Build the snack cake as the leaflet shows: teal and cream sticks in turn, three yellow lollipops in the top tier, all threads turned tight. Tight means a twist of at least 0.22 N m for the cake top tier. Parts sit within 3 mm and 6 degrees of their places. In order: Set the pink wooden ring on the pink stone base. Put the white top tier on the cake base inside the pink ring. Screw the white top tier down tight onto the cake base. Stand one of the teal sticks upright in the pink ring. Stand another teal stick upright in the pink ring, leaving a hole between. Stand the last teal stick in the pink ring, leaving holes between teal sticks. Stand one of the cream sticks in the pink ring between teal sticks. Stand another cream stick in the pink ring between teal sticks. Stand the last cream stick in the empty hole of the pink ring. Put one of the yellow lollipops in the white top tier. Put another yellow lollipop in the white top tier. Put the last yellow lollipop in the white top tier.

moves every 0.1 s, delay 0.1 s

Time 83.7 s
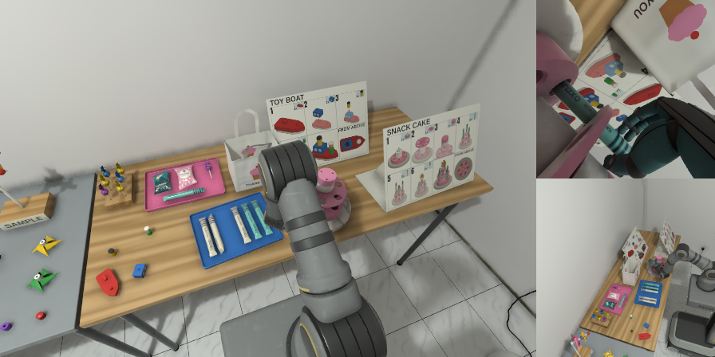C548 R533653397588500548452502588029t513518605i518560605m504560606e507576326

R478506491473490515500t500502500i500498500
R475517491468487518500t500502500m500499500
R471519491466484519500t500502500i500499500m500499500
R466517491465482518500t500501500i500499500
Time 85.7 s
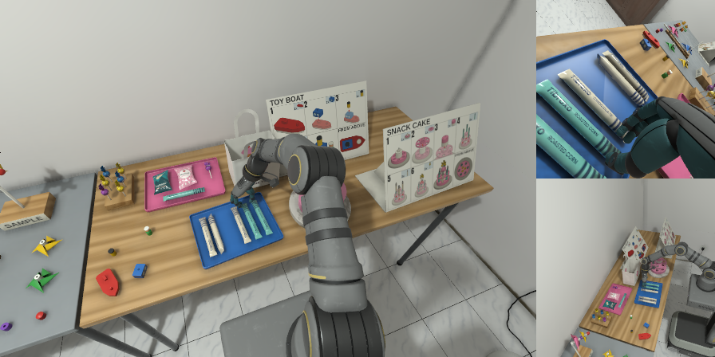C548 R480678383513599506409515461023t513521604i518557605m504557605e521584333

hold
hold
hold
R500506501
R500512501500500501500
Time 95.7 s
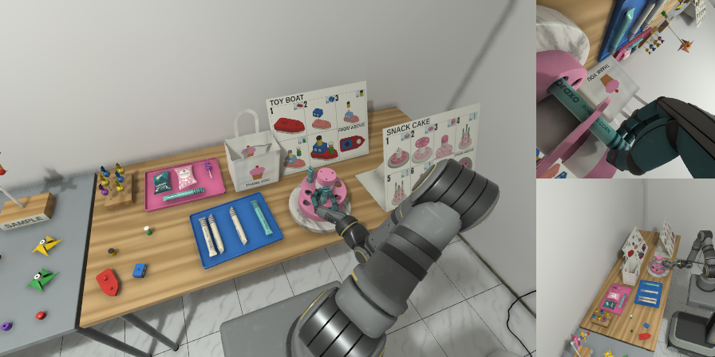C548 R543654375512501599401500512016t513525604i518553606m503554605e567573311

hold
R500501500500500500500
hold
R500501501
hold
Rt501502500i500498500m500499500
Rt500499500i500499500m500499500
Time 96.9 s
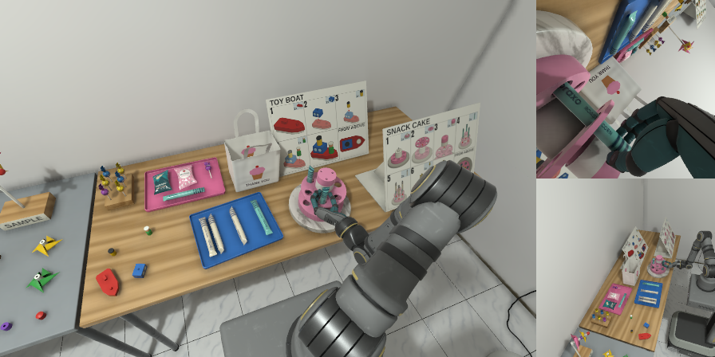C548 R543655375512501599401500512020t512523605i518555606m503556606e567574311

Rt501497500
hold
hold
hold
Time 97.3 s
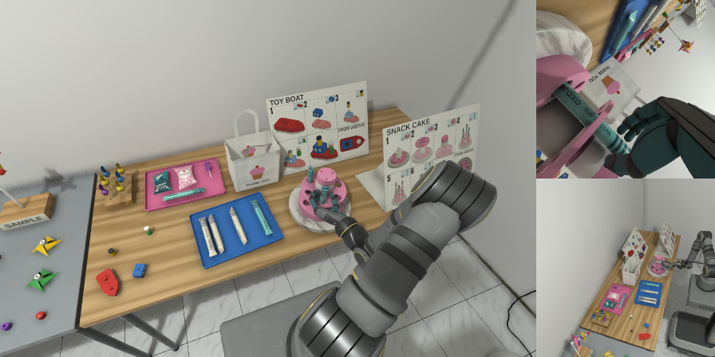C548 R543655375512501599401500512029t513519605i518560606m503561606e567574311

hold
R499493496
R499481490
R497466487494501499500t500503499i500497499m500498499
R495454489484502498500t500506499i500495499
R487452496473504499500t500502500i500497500m500499500
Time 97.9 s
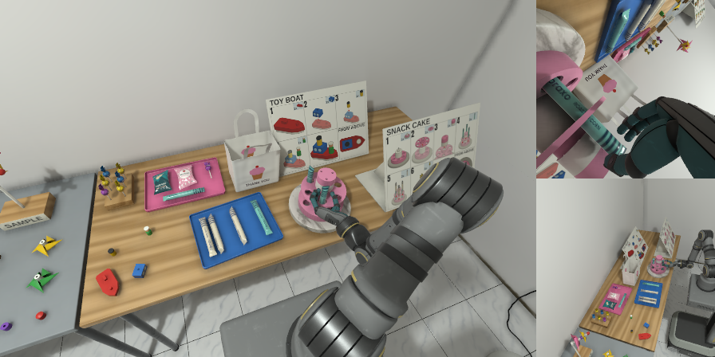C548 R542650372512503599401500512028t513519604i518560606m503560605e565569308

R475459504466506502500t500503500i500498500m500499500
R464471511463510506500t500502500i500499500m500499500
R457482515463515510500t500499500i500501500
R455489517465520514500m500499500
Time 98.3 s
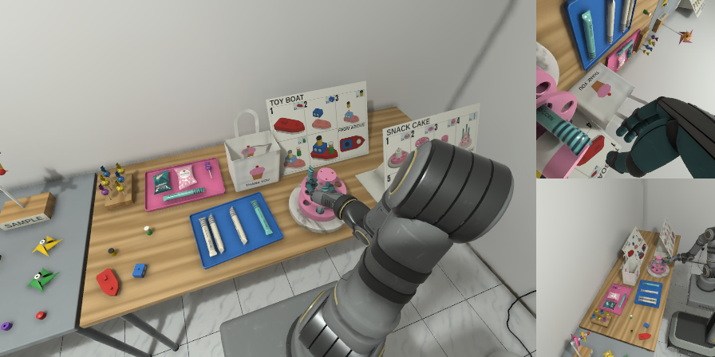C548 R536638373516535592401504516021t513523604i518556605m503559605e542548293

R454493518468524516500
R456495518471527518500
R457496518474529518500
R462498516478529517500
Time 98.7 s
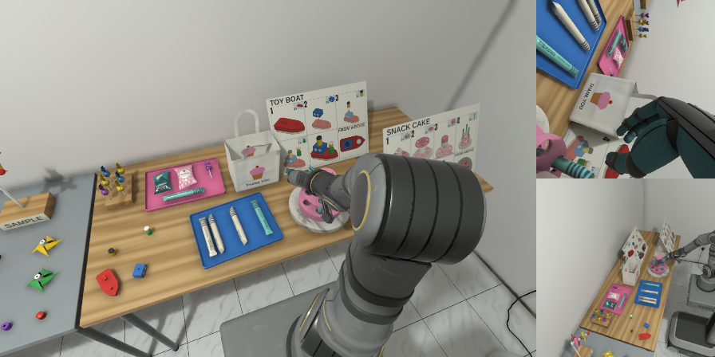C548 R522637377527568568408499538023t513522604i518557605m503558605e530545285

R469500513483527514500
R475501511487524512500
R479503508488521510500
R482504507490518509500
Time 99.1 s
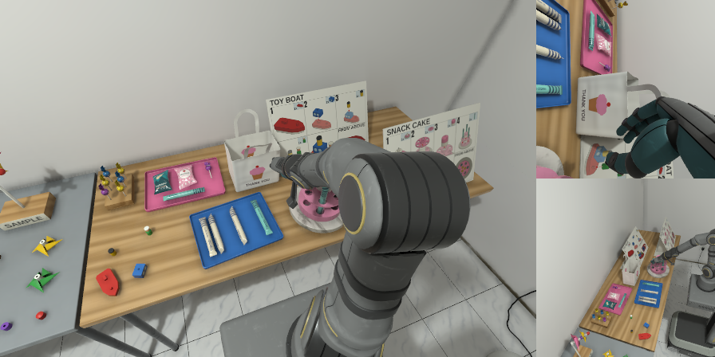C548 R512637381531585542424495565023t513522604i518557605m503558605e528545288

R485505506492515507500
R487503505494514506500
R489503505494513505500
R490503505495513505500
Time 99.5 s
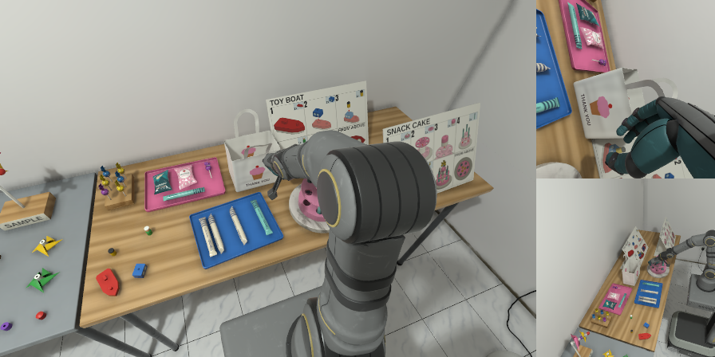C548 R506638382530592527438497579023t513522604i518557605m503558605e523546291

R489505507494516505500
R484510508491523506500
R481514510489531508500e453516514
R480518511489537508500e447522515
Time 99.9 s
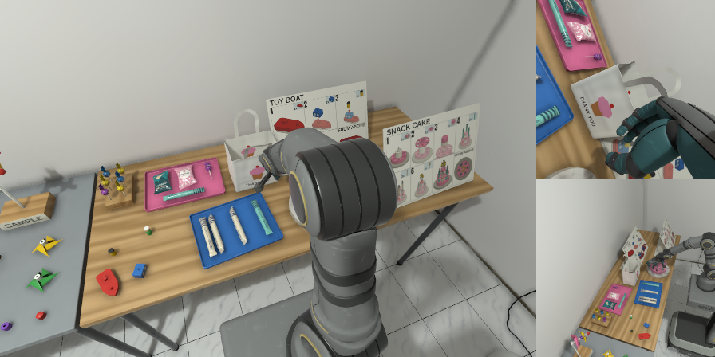C548 R503640384528595515453500588023t513522604i518557605m503558605e516548294

R481521510490540507500e446527515
R483523509492541505500e449531515
R485525508493542504500
R488527507495542502500
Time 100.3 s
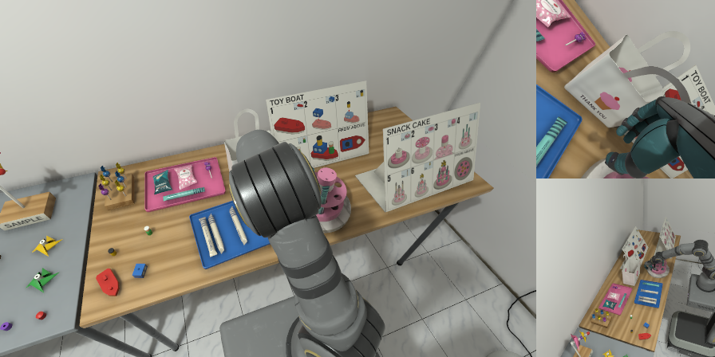C548 R496647386521597492494509599023t513522604i518557605m503558605e499555299

R490528506497543501500
R491528504499543499500
R491528504501543498500
R491528503503542496500
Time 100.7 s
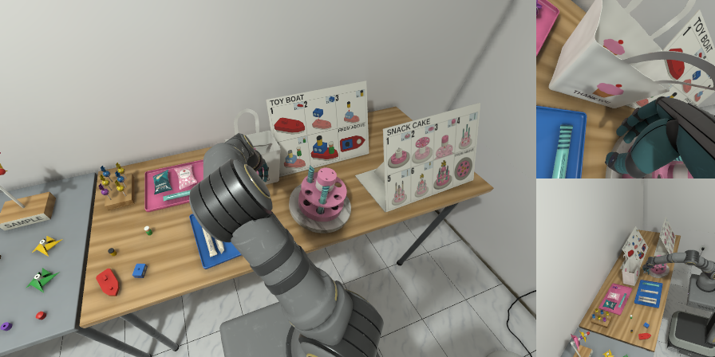C548 R492656388512597480540514591023t513522604i518557605m503558605e486568304

R491529503505542495500
R492530503508542494500
R493533502508538494500
R495541501507529495500
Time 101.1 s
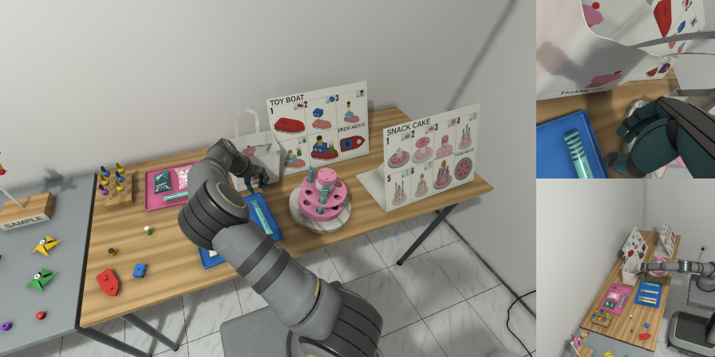C548 R489665389507598479577508563023t513522604i518557605m503558605e478584309

R497543500505518497500
R499532500503509498500
hold
hold
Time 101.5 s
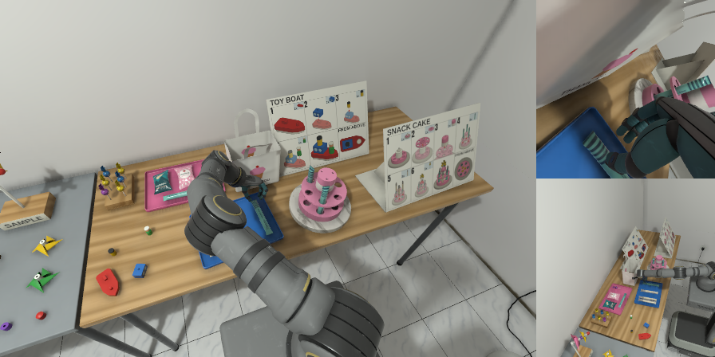C548 R488677389507598484591500541023t513522604i518557605m503558605e476598313

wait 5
R501499501
hold
hold
hold
R502506497499501500500
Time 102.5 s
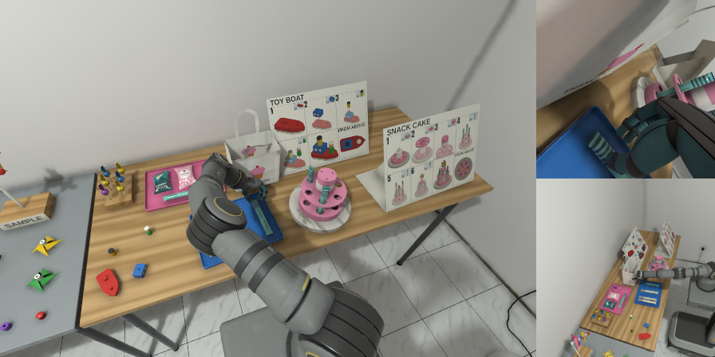C548 R488678389507599484592500540023t513522604i518557605m503558605e476599314

R503512495
R503516495
R503516497
R502515498
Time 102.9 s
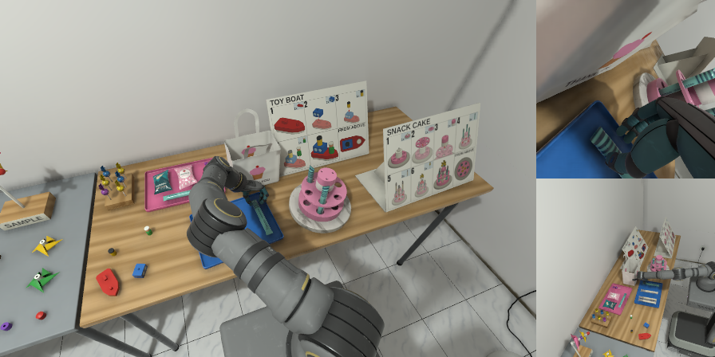C548 R488682388507598484592500539023t513522604i518557605m503558605e476600314

R501513499
R500509500
hold
hold
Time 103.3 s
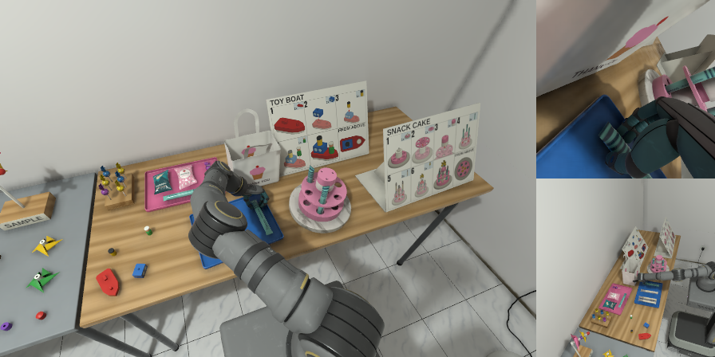C548 R489686388507598483592500539023t513522604i518557605m503558605e476603314

R501500500t500502500i500497500m500498500
R501500500t500504500i500495500m500495500
Ri500495500
Rt500503500i500494500m500495500
Rt500499500i500499500m500500499
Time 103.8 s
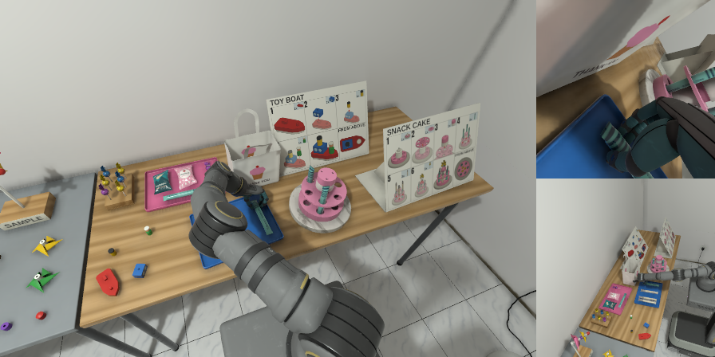C548 R489686388507598484592500539017t513524604i518554606m503554605e476603314

Rt500503499i500497499m500500499
Rt500504499i500498499
Rt500506499i500497499m500498500
Rt500505499
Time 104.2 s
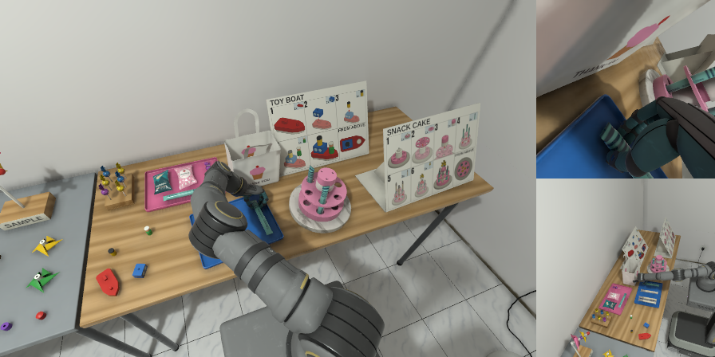C548 R489686388507598484592500539017t513524604i518553605m503554605e476603314

hold
Rt501504499
hold
hold
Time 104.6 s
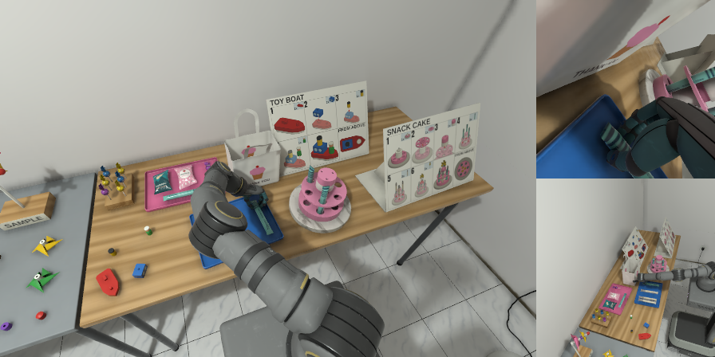C548 R489686388507598484592500539016t513524604i518553605m503553605e476603314

hold
Re507491507
Re513485512
Re518481516
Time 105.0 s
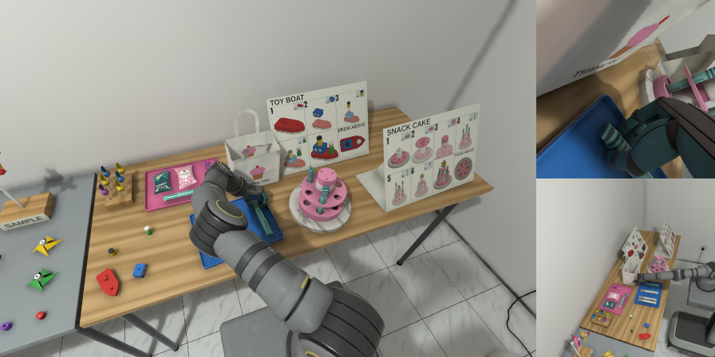C548 R489686388507598484592500539016t513524604i518553605m503553605e477603315

Re519483516
Re520485516
Re521487515
R500500501500500501500
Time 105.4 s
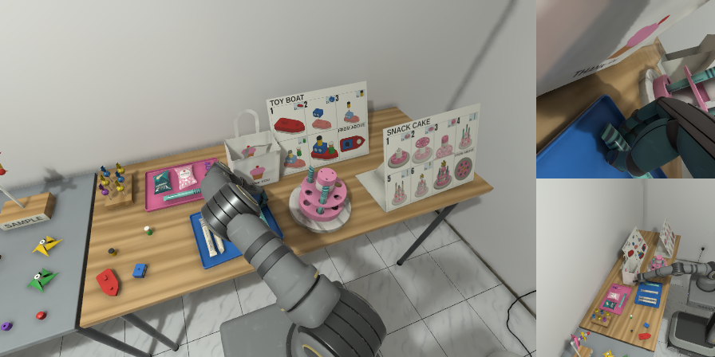C548 R489686388507598484592500539016t513524604i518552605m503553605e482597320

hold
hold
hold
hold
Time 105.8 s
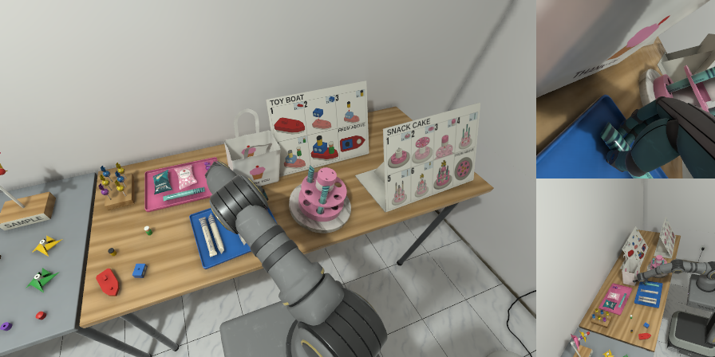C548 R488686388507598484592500539016t513524604i518552605m503553605e486595322

R501486500
R501472499
R502457495497500504500
R503449490493501508500
R504443484488501514500e529448494
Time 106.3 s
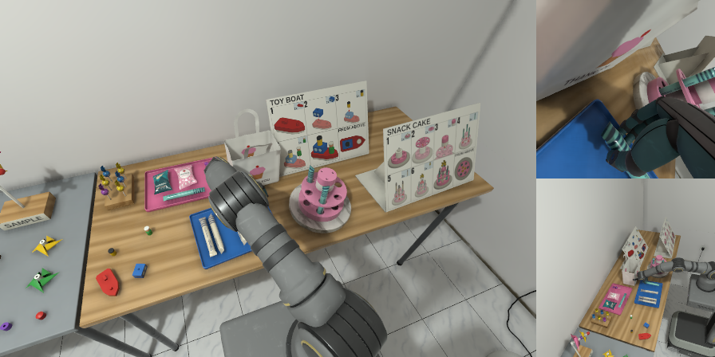C548 R488680387506598483592501539016t513524604i518552605m503553605e487589321

R505440479484500520500e538446493
R506437476482498524500
R506436474483495526500
R505435473485493527500
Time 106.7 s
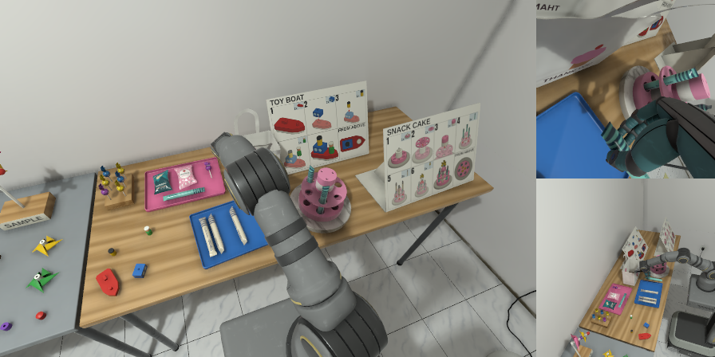C548 R489661381488594469590524537016t513524604i518552605m503553605e497573318

R505436472487491527500
R505436471490489527500
R505436472493486526500
R504436472496485525500
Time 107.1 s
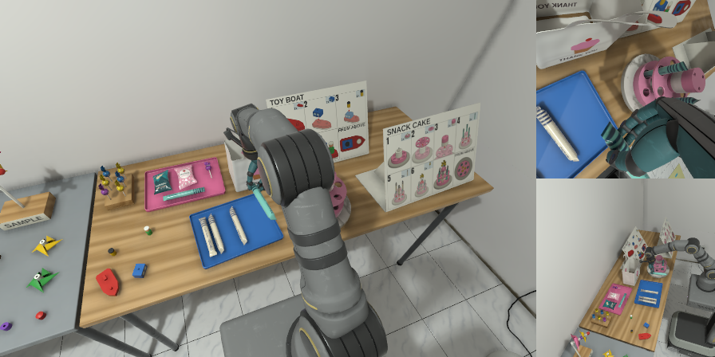C548 R490641372465582454575554539016t513524604i518552605m503553605e510558311

R505436472499484524500
R509435475503484523500
R516436479506486521500
R529441488508489519500
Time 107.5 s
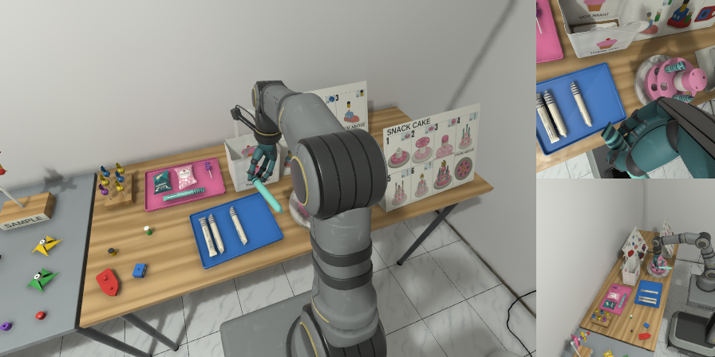C548 R491620363453570446551571549016t513524604i518552605m503553605e519549299

R541449499509493518500
R552463512509496519500
R559476522508498520500
R562488530508499521500
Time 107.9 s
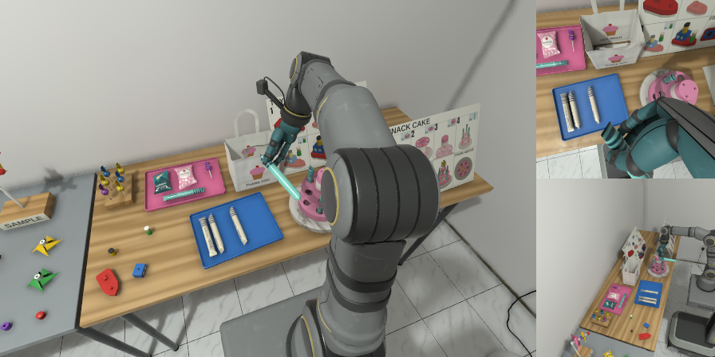C548 R501603361444565448530574560016t513524604i518552605m503553605e525546290

R563495534509498522500
R563499536512498524500
R563501536516497526500
R563502536520497527500
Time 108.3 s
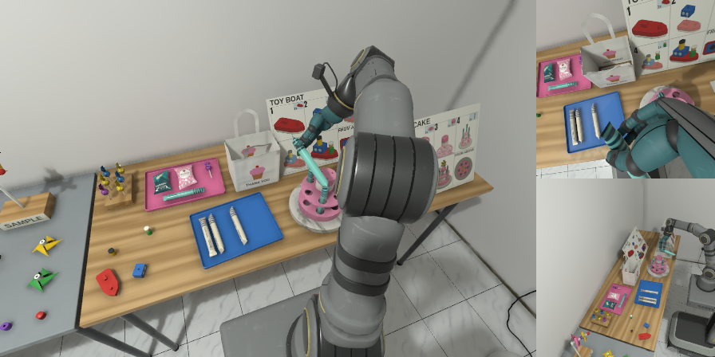C548 R520599371431554452510573567016t513524604i518552605m503553605e530549299

R563502535524497527500
R562502535528498526500
R561503534531499525500
R557506532533501525500
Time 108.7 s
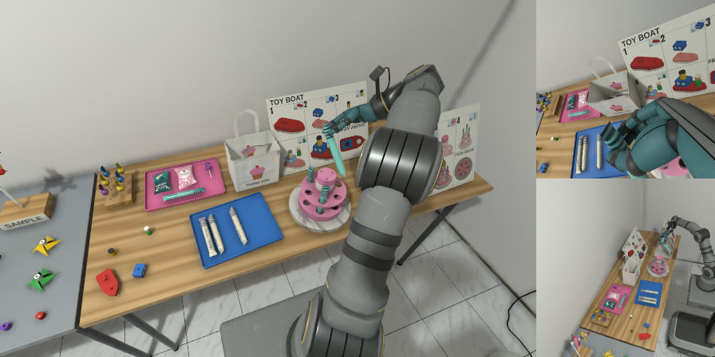C548 R540599383418542461488555583016t513524604i518552605m503553605e543558312

R552513528533502525500
R539529521529502526500
R525546513523501525500
R512557507514500519500
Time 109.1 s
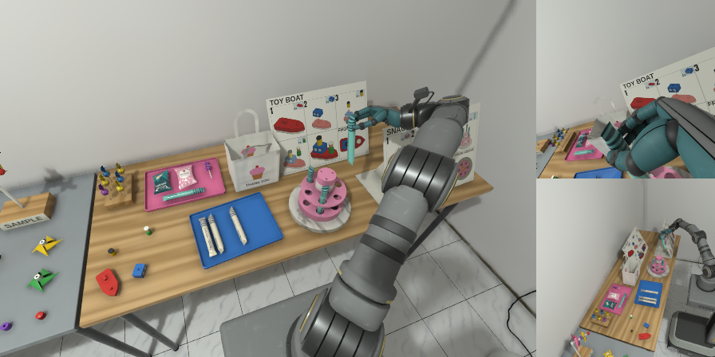C548 R557602392408530474478518596016t513524604i518552605m503553605e558574319

R504560503
R500559501
R499556500
R499541500
